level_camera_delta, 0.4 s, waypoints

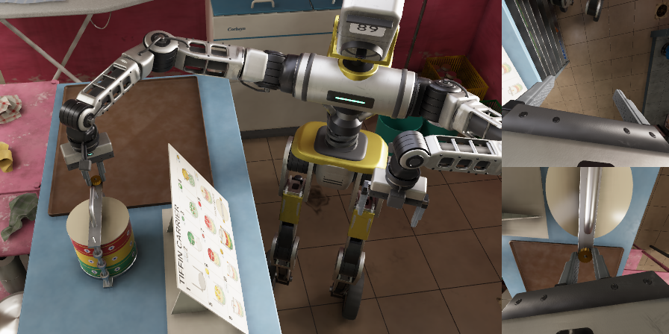R -365 978 876, 0 100 0, -89 0 -45, 25. L 338 924 732, 0 100 0, 97 0 -26, 110. Base. Camera 1189, 2 73 69, 100 -3 0

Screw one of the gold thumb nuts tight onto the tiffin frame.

R500500499500598500476 L500500500 B500500500
